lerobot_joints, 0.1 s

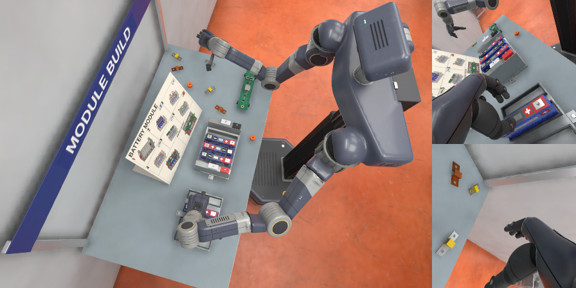R joints 17 29 -8 88 -39 -86 -3, 506 -443 155, -30 -57 -77, 88 -47 0, 96, tips 15 -13 123, 21 106 124, 4 106 125, -13 107 122, -28 104 102. L joints 46 67 -53 42 83 -109 -111, 514 366 142, 2 -2 -100, 24 97 -1, 37, tips 16 -20 124, 24 -72 125, 7 -73 125, -10 -41 66, -21 -39 59. Torso joints 671. Base. Camera 510 481 1244, -4 -33 -94, -100 -3 5
{"right_j1.pos": 16.9, "right_j2.pos": 29.3, "right_j3.pos": -8.2, "right_j4.pos": 88.2, "right_j5.pos": -39.2, "right_j6.pos": -86.1, "right_j7.pos": -3.0, "right_grip.pos": 100, "right_thumb_x.pos": 15.3, "right_thumb_y.pos": -12.5, "right_thumb_z.pos": 122.9, "right_index_x.pos": 21.1, "right_index_y.pos": 105.7, "right_index_z.pos": 124.2, "right_middle_x.pos": 4.0, "right_middle_y.pos": 106.4, "right_middle_z.pos": 125.3, "right_ring_x.pos": -12.5, "right_ring_y.pos": 106.7, "right_ring_z.pos": 121.6, "right_little_x.pos": -28.1, "right_little_y.pos": 104.4, "right_little_z.pos": 102.2, "left_j1.pos": 46.3, "left_j2.pos": 66.7, "left_j3.pos": -52.5, "left_j4.pos": 41.9, "left_j5.pos": 82.7, "left_j6.pos": -109.3, "left_j7.pos": -110.7, "left_grip.pos": 39, "left_thumb_x.pos": 15.6, "left_thumb_y.pos": -20.2, "left_thumb_z.pos": 124.0, "left_index_x.pos": 24.3, "left_index_y.pos": -72.2, "left_index_z.pos": 125.0, "left_middle_x.pos": 6.6, "left_middle_y.pos": -72.6, "left_middle_z.pos": 125.4, "left_ring_x.pos": -10.1, "left_ring_y.pos": -40.7, "left_ring_z.pos": 65.8, "left_little_x.pos": -21.1, "left_little_y.pos": -39.4, "left_little_z.pos": 59.4, "t1.pos": 671.2, "forward.pos": 0.0, "left.pos": 0.0, "turn_left.pos": 0.0}

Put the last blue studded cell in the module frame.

{"right_j1.pos": 17.0, "right_j2.pos": 29.2, "right_j3.pos": -8.2, "right_j4.pos": 88.2, "right_j5.pos": -39.2, "right_j6.pos": -86.2, "right_j7.pos": -3.1, "right_grip.pos": 100, "right_thumb_x.pos": 15.4, "right_thumb_y.pos": -12.6, "right_thumb_z.pos": 122.9, "right_index_x.pos": 21.1, "right_index_y.pos": 105.6, "right_index_z.pos": 124.2, "right_middle_x.pos": 3.9, "right_middle_y.pos": 106.3, "right_middle_z.pos": 125.3, "right_ring_x.pos": -12.6, "right_ring_y.pos": 106.7, "right_ring_z.pos": 121.6, "right_little_x.pos": -28.2, "right_little_y.pos": 104.3, "right_little_z.pos": 102.2, "left_j1.pos": 44.8, "left_j2.pos": 68.5, "left_j3.pos": -53.1, "left_j4.pos": 36.7, "left_j5.pos": 81.7, "left_j6.pos": -109.4, "left_j7.pos": -113.4, "left_grip.pos": 39, "left_thumb_x.pos": 15.5, "left_thumb_y.pos": -20.1, "left_thumb_z.pos": 124.0, "left_index_x.pos": 24.3, "left_index_y.pos": -71.6, "left_index_z.pos": 125.0, "left_middle_x.pos": 6.6, "left_middle_y.pos": -72.4, "left_middle_z.pos": 125.3, "left_ring_x.pos": -10.1, "left_ring_y.pos": -40.7, "left_ring_z.pos": 65.5, "left_little_x.pos": -21.6, "left_little_y.pos": -39.5, "left_little_z.pos": 59.5, "t1.pos": 671.2, "forward.pos": -0.2, "left.pos": 0.1, "turn_left.pos": 0.0}
